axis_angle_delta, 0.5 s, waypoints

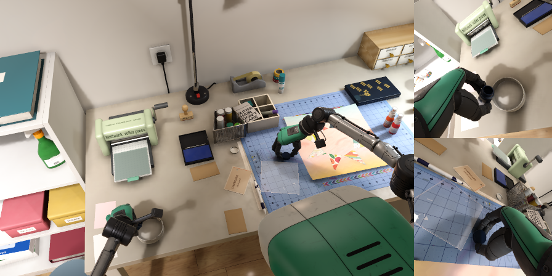R 667 -167 17, 0 0 -100, 30 95 0, 24, tips 12 24 124, 24 64 125, 6 63 125, -10 43 56, -22 42 51. L 485 395 76, 2 -4 -100, -98 -20 -1, 23, tips 15 -28 124, 24 -65 125, 6 -66 125, -10 -43 56, -22 -42 50. Camera -58 219 1052, 65 -9 -76, -22 -97 -7

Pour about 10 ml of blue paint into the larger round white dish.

right position: 0.0 -0.1 0.2; rotation: -0.19 0.30 0.94 1.0; gripper: 3.1; thumb: 0.0 -0.4 0.0; index: 0.0 0.4 0.0; middle: 0.0 0.5 0.0; ring: 0.0 0.0 0.0; little: 0.0 0.0 0.0
left position: 1.0 -0.6 -0.2; rotation: 0.97 0.23 0.01 10.2; gripper: 0.7; thumb: 0.1 -1.2 -0.3; index: -0.1 0.6 -0.1; middle: 0.0 0.6 -0.2; ring: 0.0 0.0 0.0; little: 0.1 0.1 0.1
